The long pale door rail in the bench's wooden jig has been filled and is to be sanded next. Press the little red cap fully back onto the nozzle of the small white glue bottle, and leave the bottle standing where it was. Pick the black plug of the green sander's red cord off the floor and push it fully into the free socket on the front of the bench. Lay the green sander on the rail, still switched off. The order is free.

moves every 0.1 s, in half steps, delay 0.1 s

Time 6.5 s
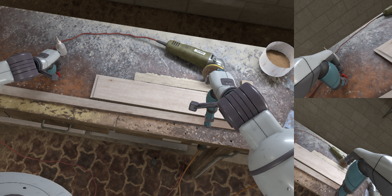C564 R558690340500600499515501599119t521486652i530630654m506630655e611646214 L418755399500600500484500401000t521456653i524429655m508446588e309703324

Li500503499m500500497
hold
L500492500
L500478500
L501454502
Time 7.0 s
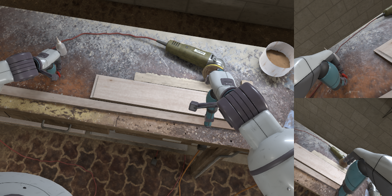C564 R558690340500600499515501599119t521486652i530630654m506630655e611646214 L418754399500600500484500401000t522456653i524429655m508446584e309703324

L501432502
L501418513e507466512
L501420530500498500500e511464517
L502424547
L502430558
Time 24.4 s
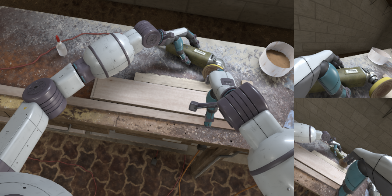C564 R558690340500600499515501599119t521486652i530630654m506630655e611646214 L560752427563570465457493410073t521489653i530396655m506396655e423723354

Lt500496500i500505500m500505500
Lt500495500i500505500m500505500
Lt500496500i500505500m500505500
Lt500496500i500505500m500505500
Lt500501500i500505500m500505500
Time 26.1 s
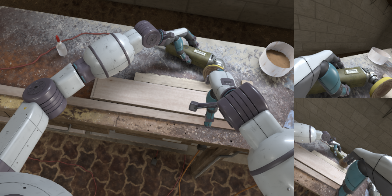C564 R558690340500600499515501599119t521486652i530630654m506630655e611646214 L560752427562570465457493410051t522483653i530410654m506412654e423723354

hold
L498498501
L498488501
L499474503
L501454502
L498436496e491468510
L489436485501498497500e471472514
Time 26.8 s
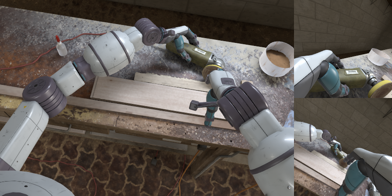C564 R558690340500600499515501599119t521486652i530630654m506630655e611646214 L561748428562570465458493410051t518483653i530410655m506411654e423722355

L474440474499494498500e452486515
R497498497 L459460452497490499500t510451486e425506513
L448474435497488497500e404516509
L440488423497486497500t513451486e398522505
L439490419497486497500e407524499
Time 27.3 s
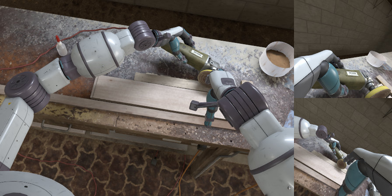C564 R558690340500600499515501599119t521486652i530630654m506630655e611646214 L553740417565570471466494406051t515483653i530411655m506411654e408720358

L439490419497486499500t514450485m500519494e416524495
L441490418497486499500e425524492
L443494413496488500500m501516496e433524489
L444494411494490500500e439524488
L444496411494490500500t500452485i501535489e443522487
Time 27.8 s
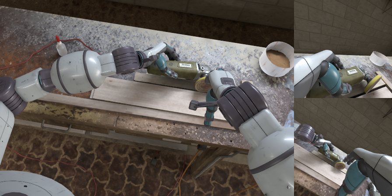C564 R558690340500600499515501599119t521486652i530630654m506630655e611646214 L538739399570570484483495402051t528481654i529408655m505413654e387726356

L445498412496492500500e447520487
L449502432496492502500t499453485m501518493e456514488
L459510448496494502500e467516488
L477520470e480516489
L492530486e490518491
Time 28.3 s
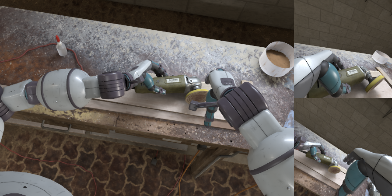C564 R558690340500600499515501599119t521486652i530630654m506630655e611646214 L526740382572569491494493400051t524481653i530409655m505411655e375733352

L499528498e498508496
L501522497e499506498
L501512497t500453485e500502500
L499512498e499504498
Le502500499
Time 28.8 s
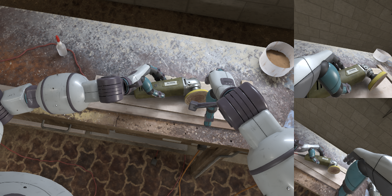C564 R558690340500600499515501599119t521486652i530630654m506630655e611646214 L525745381572568490493492401050t526481653i530408655m505412655e373736351

L501510497t497453486
hold
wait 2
Lt495453486m502519493
L498494501500500500500
hold
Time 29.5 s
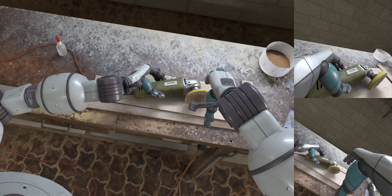C564 R558690340500600499515501599119t521486652i530630654m506630655e611646214 L525745381572568490493492401050t526481653i530408655m506412655e373737350

hold
hold
hold
L497494499500500500500
hold
L497494499500502500500
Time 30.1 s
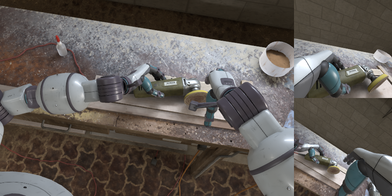C564 R558690340500600499515501599119t521486652i530630654m506630655e611646214 L525744382573567490495491401051t522481653i531409655m506411655e373737350

hold
L497494499500500500500
hold
hold
Li498533489
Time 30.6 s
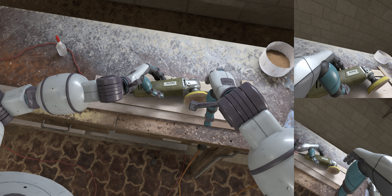C564 R558690340500600499515501599119t521486652i530630654m506630655e611646214 L525744382574567490496490401051t520482653i531410655m506411655e374738350

L499500498t501459489i499528492m500517494
Lt500482498i500512498m500507498
Lt500501500i501500500m501500500
Lm501500500
Lt499501500i501500500m501500500
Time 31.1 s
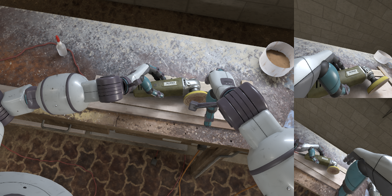C564 R558690340500600499515501599119t521486652i530630654m506630655e611646214 L525744382574567490496490401053t521483653i531408655m506410656e374738350

Li500501500m500500499
Lt499502500i500499500m500499500
Lt500503499i500496499m500494499
Lt501503500i500493499m500491499
Lt501504500i499490499m500487498
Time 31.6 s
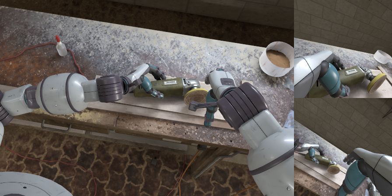C564 R558690340500600499515501599119t521486652i530630654m506630655e611646214 L525744382574567490495490401060t520485653i531403655m506406656e374737350

Lt501505500i499488499
Li499493500m500494500
Li500499500
hold
hold
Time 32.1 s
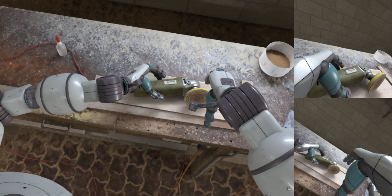C564 R558690340500600499515501599119t521486652i530630654m506630655e611646214 L525744382574567490495491401078t521491653i530392654m506392655e374738350

hold
R505516491497496499500t500502501i500498501m500497500
R510536481496490500500t500506501i500494501m500494500 L497496499
R515562468491482499500t500509501i500491501m500491500 L493474499
R520576459489478500500t500510501i500490500m500490500 L488450498
R517568463489482500500t500510500i500490500m500489500 L486448502e492468512
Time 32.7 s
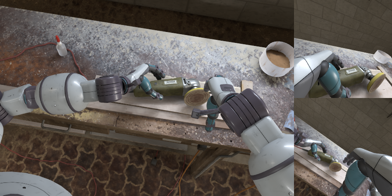C564 R559696336501600496509504600111t522492653i530623655m506625654e615656213 L524742381574567490495490401078t521491653i530393654m506392655e373737350

R509548475491486499500t500511500i500490500m500489500 L487464501e490474508
R506532483493490499500t500511500i500490500m500489500e512620530 L487476501e491482506
R504528483493492499500t500511500i500489500m500489500e508638540 L487478501
R508532484493492499500t500511500i500489500m500489500e500624537 L489480500
R511530485495492498500t500501500i500499500m500499500e494580517 L493480499
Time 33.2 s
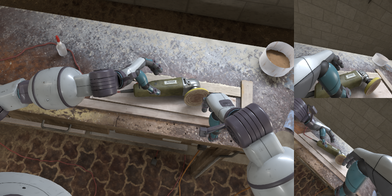C564 R562709329501600490496510599078t522509653i530607655m506607654e620694218 L521733382574567490496491401078t521491653i530393654m506392655e371731352

R510530481495492498500t501514499i500491499m500495499e493566503 L488478498
R509550470491486499500t500499500i500498500m500498500e484592502 L468470496
R517578456487478499500t500503500i500496500m500495500e473622492 L445462492
R522600448484472498500t500509499i500493500m500496500e464628480 L431460489
R523602445484470498500t499500500i500499500m500499500 L423462486
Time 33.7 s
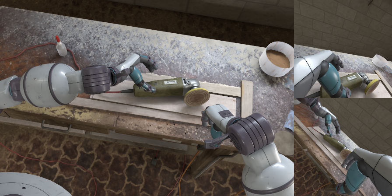C564 R565721323503599484484516598062t522517653i530598655m506600654e616721221 L514726381574567490495491401078t521491653i530393654m506393655e365727352

R521600446484472498500t500499500i500501500 L420464485
R521598446483472496500i500504500 L419464486e424476479
R523600445481472497500t500498500 L420466485e423472475
R523602445482470499500 L419466486e426470472
R514602455488472496500 L420464485
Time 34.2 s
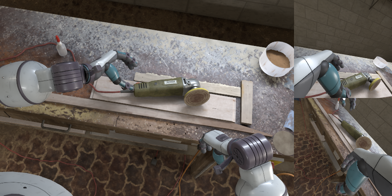C564 R571746308509596473461528588060t521518653i530598655m506599654e606745210 L494716377574567491496491401078t521491653i530393654m506393655e347722347

R502602467494472496500 L419464488
R486604486502474495500m500499500e480510446 L424466488
R473606502510476494500e481504449 L428468488
R464608513517478493500 L444474490
R461608516517478493500 L460482492
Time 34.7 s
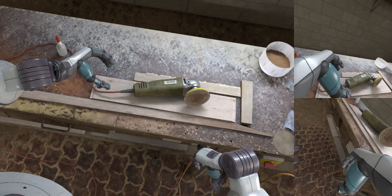C564 R571773302519595474443532575060t521518653i530598655m506598654e598752196 L474708373574567491496491401078t521491653i530393654m506393655e328716338

R462610518517476495500 L481492497
R462608518519476494500 L494498500
R462610518519478494500e452544468
R461608516519478494500e452542472
R461610516519476494500e455540473
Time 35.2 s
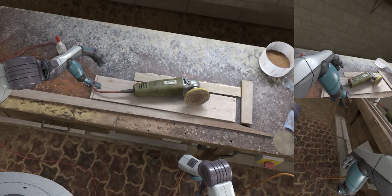C564 R561801306527596493430525567060t521518653i530598655m506598654e589761188 L469705372574567490495491401078t521491653i530393654m506393655e324714335

R461610516519476494500e455536475
R462610518519476494500e458534481
R462608518520478496500e459532484
R464610517520478496500e461530488
R464610517519476494500e465528493
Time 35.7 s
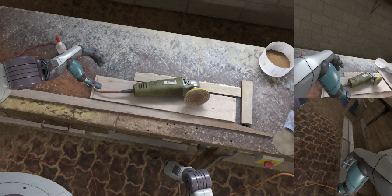C564 R552828311531594514418519554060t521518653i530598655m506598654e578770183 L469705372574567490495490401078t521491653i530393654m506393655e324714335

R464610517519476494500e467528498
R464610517517478495500e470528506
R465610521516480498500e474528515
R469608525514482498500e478528526
R477608533508488503500e480534545
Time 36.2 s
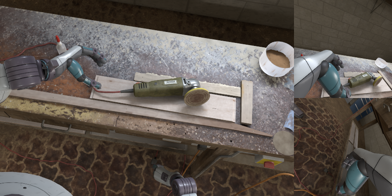C564 R543856316531589533410516540060t521518653i530598655m506598654e570778184 L469705372574567490495491401078t521491653i530393654m506393655e324714335

R486604545500494506500e480540562
R490602554497498510500e479544576
R490602554496500510500e477542581
R491600553496502510500e471540583
R491600553494502511500e466538587
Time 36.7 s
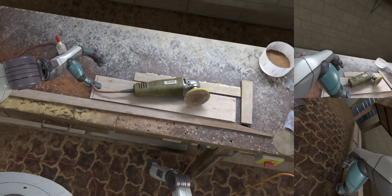C564 R538884327524590536407511535060t521518653i530598655m506598654e564788200 L469705372574567490495490401078t521491653i530393654m506393655e324714335

R491602553494502511500e460538592
R491602553494502511500e455536596
R491600551494502511500e448532601
R493598551496500510500
R493580542497500508500
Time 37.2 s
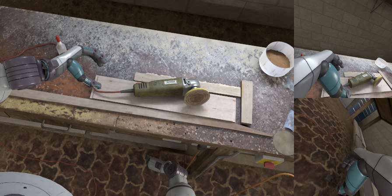C564 R536910341516594531407503537060t521518653i530598655m506598654e553797224 L469705372573567490495490401078t521491653i530393654m506393655e324714335

R495558530496502506500
R500530515
R500512504
hold
hold
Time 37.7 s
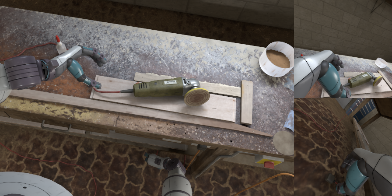C564 R535924347511595529407500537060t521518653i530598655m506598654e544800240 L469705372574567490495490401078t521491653i530393654m506393655e324714335

hold
R500504500 L500504500e503510501
R498516496e490518497 L501516502e519556505
R498534494e484536498 L501536502e536604509
R498552494498500501500e481548501 L502554504e544628508
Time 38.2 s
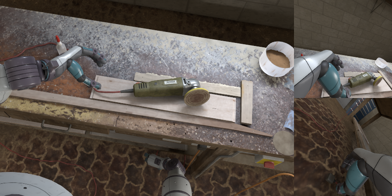C564 R535925347511595529407500537060t521518653i530598655m506598654e544801240 L469706372574567490495491401078t521491653i530393654m506393655e325718335

R502556499e485552506 L501558502e542624507
R503552501e491550504 L502552499e540612508
R500544500e497550497 L501544497e536598509
R501538502e499548492 L500538500e539592512
R500526504e505548485 L500526500e544584519
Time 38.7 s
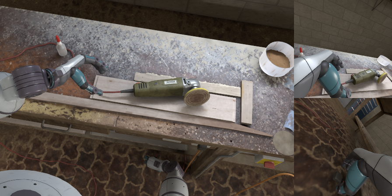C564 R534938346511595528407500537060t521518653i530598655m506598654e540814241 L469720372574567490495490401078t521491653i530393654m506393655e335748337

R500510506502500499500e505532487 L501510497e541562516
Le525530509
R502496504
hold
hold
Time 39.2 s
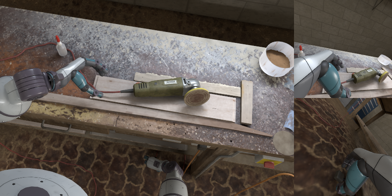C564 R535941347511595529407500537060t521518653i530598655m506598654e541821238 L469722372574567490495490401078t521491653i530393654m506393655e343761340

R495506509496496502500t500502500i500498500m500499500
R492510518494492500500t500504500
R493516520494492500500t501512499i500493500m500496500
R496522512496494500500t500502500i500498500m500499500
R499524509t500498500i500501500
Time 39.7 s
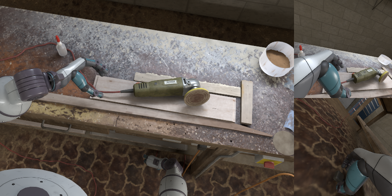C564 R533943350510596526406501533054t522522653i530595655m506596654e540820245 L469723372574567490495490401078t521491653i530393654m506393655e343761340

R501522508
R500520504
R500516504
hold
hold
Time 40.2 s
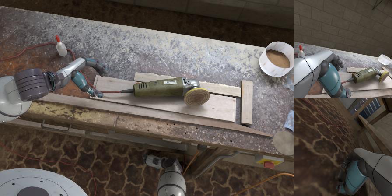C564 R533948352510596526405501532055t522520653i530596655m506596654e537820253 L469723372574567490495490401078t521491653i530393654m506393655e342761340

hold
hold
Rt500503500i500496500m500497500
Rt500505500i500495500m500495500
Ri500495500
Rt500504500i500495500m500496500
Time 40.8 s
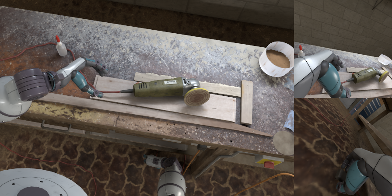C564 R533948352510596526405501532051t522522653i530593655m506594654e537820253 L469723372574567490495490401078t521491653i530393654m506393655e342761340

Rt500503500i500495500m500496500
Rt500503500i500495500m500496500
Rt500503500i500495500m500496500
Rt500504500i500495500m500496500
Ri500495500m500496500
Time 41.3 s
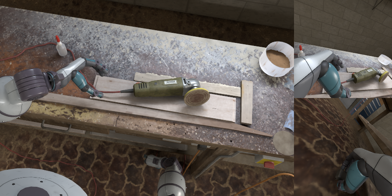C564 R533948352510596526405501532039t522527653i530586655m506587654e537820253 L469723372574567490495490401078t521491653i530393654m506393655e342761340

Rt499504500i500495500m500496500
Rt500499500i500500499m500496500
Rt500499500i500501500m500496500
Rt501509498i500493498m500498499
Rt502529492i500481495m500494497
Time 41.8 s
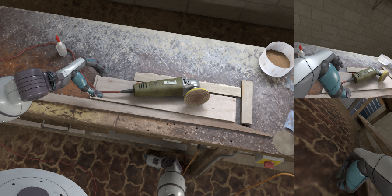C564 R533948352510596526405501532035t522528653i530583654m506582654e537820253 L469723372574567490495490401078t521491653i530393654m506393655e342761340

Rt504544484i500472490m500489495
Rt505547481i499469488m500486494
R500500500
Rt506545482
hold
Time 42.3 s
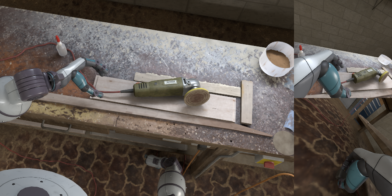C564 R533948352510596526405501532029t521532653i528581654m505582654e537820253 L469723372574567490495490401078t521491653i530393654m506393655e342761340

hold
hold
R500492496
R497482488502498499500
R491466467505496496500
R483456447509492490500
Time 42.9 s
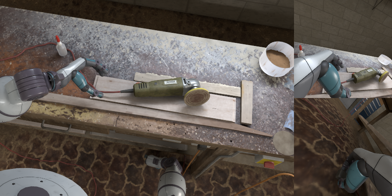C564 R533947351510596526405501532029t521532653i527582654m505582654e538820250 L469723372574567490495490401078t521491653i530393654m506393655e342761340

R477452434514488486500
R479454437515484483500
R484468455513478479500
R491480478510474477500t505544482i502468487 L500500500
R496490491509472475500
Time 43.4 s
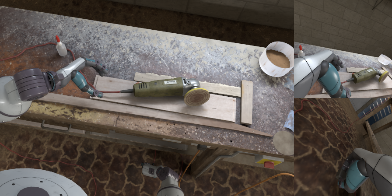C564 R529936338518591537403511521029t521532653i527582654m505582654e544819224 L469723372574567490495490401078t521491653i530393654m506393655e342761340

R497492493507470475500
R500492494507470475500
R500490496508472477500
R500492494508472477500
R500492494509470475500
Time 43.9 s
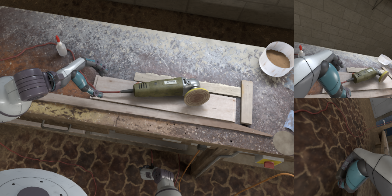C564 R529933336526583549405531498029t521532653i530581654m505582654e549817221 L469723372574567490495490401078t521491653i530393654m506393655e342761340

R500492494509470475500
R500492494507472475500
R500492494507472475500
R500492494507472475500e503496490
R500496496505478481500e500498489
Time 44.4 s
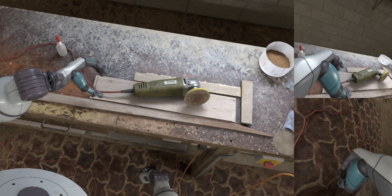C564 R529931335529573562418552477029t521532653i530581654m505582654e552815219 L469723372574567490495490401078t521491653i530393654m506393655e342761340

R499496498504486488500
hold
R500498500501498497500
hold
hold
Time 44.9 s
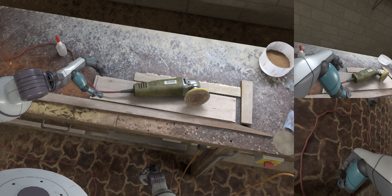C564 R529930335528568568426561470029t521532653i530581654m505582654e553815218 L469723372574567490495490401078t521491653i530393654m506393655e342761340

hold
R501494502e513488505 L500494500e503500497
R501482502502500499500e527472513 L499482498502500499500e509494494
R504470505e531456518 L499470498e512484493
R501462502e529448518 L501462497e513474490
R501452502e528440517 L500452500e514464492
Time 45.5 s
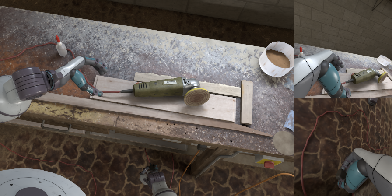C564 R529926335529567568427561470029t521532653i530581654m505582654e557811220 L469719372574567490495491401078t521491653i530393654m506393655e344759339

R501444502e529438514 L500444500e515458494
R501446502e527440513 L500446500e511456495
R498454501e518446512 L500454500e508460493
R500458500e515448509 L500458500e505462491
R500456500e512450508 L500458500e505462491
